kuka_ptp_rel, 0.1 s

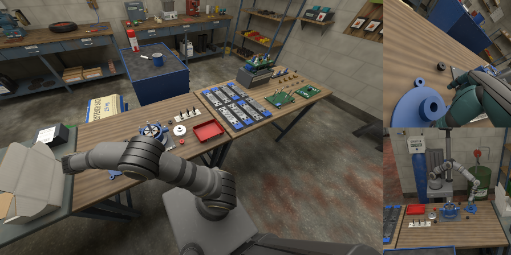R joints -54 44 0 78 -40 68 113, 431 340 58, -1 0 -100, 76 -65 -1, 55, tips 13 -8 104, 13 83 105, 5 36 63. Torso joints 513. Base. Camera 8 126 659, 56 -28 -78, -45 -89 0

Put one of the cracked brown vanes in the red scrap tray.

PTP_REL {A1 0.91, A2 -2.38, A3 -0.74, A4 0.88, A5 1.42, A6 2.60, A7 0.88}
GRIP(37.9)
SET_thumb({thumb_x 0.1, thumb_y 3.7, thumb_z 0.1})
SET_index({index_x 0.0, index_y -3.5, index_z 0.3})
